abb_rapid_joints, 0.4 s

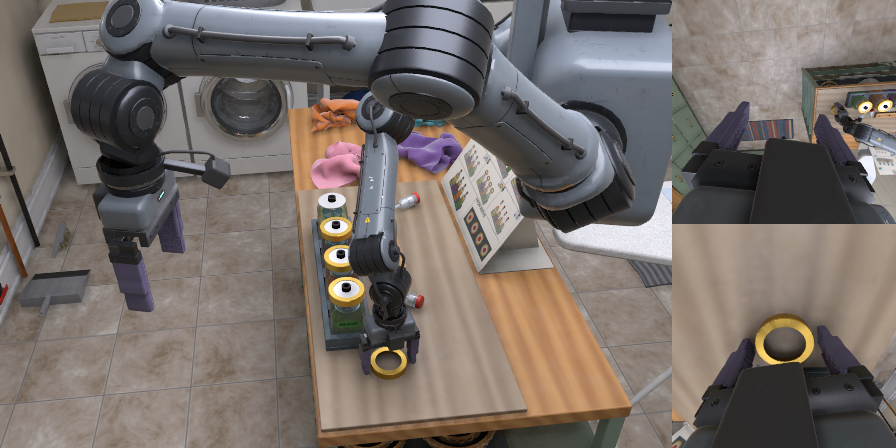R joints 60 4 -122 83 -53 -26 54, 289 -7 27, 0 0 -100, 90 43 0, 91. L joints -34 147 27 78 -78 48 114, 527 419 606, 0 0 -100, 0 -100 0, 94. Torso joints 714. Base. Camera 207 991 1121, 15 -79 -59, -99 -16 -3
T_ROB_R: MoveAbsJ [60.3,3.7,-122.4,83.3,-52.9,-25.7,54.4], vmax, fine, tool0;
T_ROB_R: g_MoveTo 91.3;
T_ROB_L: MoveAbsJ [-33.6,146.7,27.0,78.3,-78.1,47.7,114.1], vmax, fine, tool0;
T_ROB_L: g_MoveTo 94.0;
Set_torso [714.2];
Set_base [0.0,0.0,0.0];

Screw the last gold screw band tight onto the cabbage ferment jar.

T_ROB_R: g_MoveTo 48.7;
